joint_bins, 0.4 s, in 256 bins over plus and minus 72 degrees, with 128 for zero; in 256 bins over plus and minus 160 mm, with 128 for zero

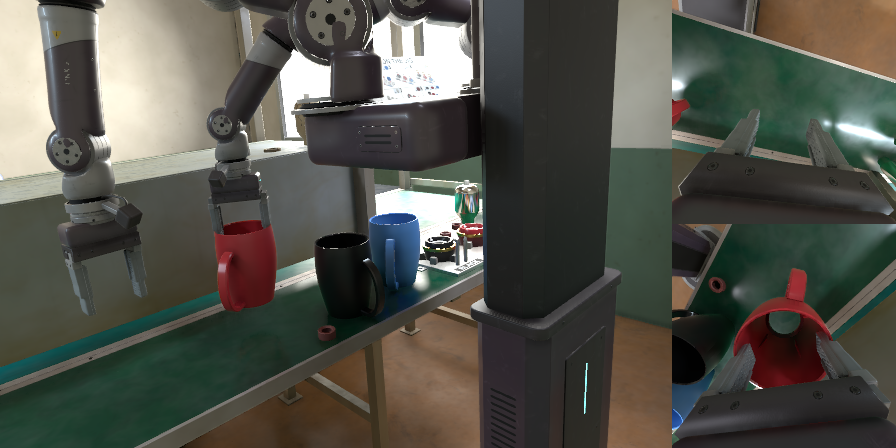R joints -48 64 17 59 0 40 86, 400 188 945, 0 -1 -100, 61 79 -1, 86. L joints 51 58 0 113 0 9 -46, 288 475 939, 0 -1 -100, -9 100 0, 66. Torso joints 868. Base. Camera -455 627 1197, 76 -60 -25, -64 -76 -9

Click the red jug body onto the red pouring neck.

135 94 136 157 128 125 113 238 128 128 128 128 128 128 128 179 128 128 128 128
